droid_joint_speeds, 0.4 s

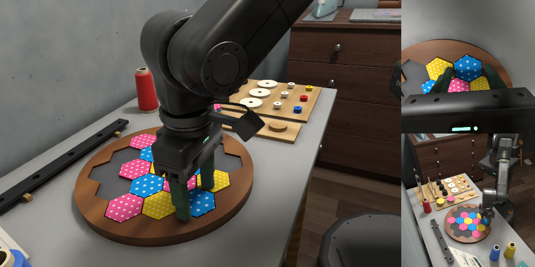R joints -33 65 63 0 53 56, 616 287 33, -1 0 -100, 39 92 0, 64. Torso joints 508. Camera 556 608 334, 12 -85 -51, -99 -10 -7

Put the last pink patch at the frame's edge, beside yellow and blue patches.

[0.05, -0.13, 0.08, 0.00, 0.05, -0.05, 0.42, 0.000]
